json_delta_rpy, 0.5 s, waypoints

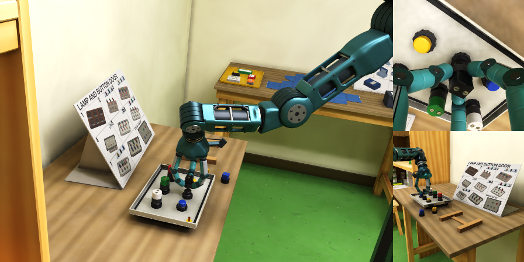R 530 204 81, 0 1 -100, -18 98 1, 22, tips 0 -17 150, 18 10 151, -18 10 152. Base. Camera 210 1138 696, 29 -86 -42, -93 -36 9

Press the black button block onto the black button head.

{"arm": {"position": {"x": -0.4, "y": 2.6, "z": -17.7}, "rotation": {"roll": 2.0, "pitch": -0.5, "yaw": 1.0}, "grip": 0.05, "thumb": {"thumb_x": 0.0, "thumb_y": 17.2, "thumb_z": -9.2}, "index": {"index_x": -33.0, "index_y": -15.0, "index_z": -23.0}, "middle": {"middle_x": 34.0, "middle_y": -17.0, "middle_z": -25.0}}, "base": {"forward": 0.1, "left": 0.0, "turn_left": 0.0}}
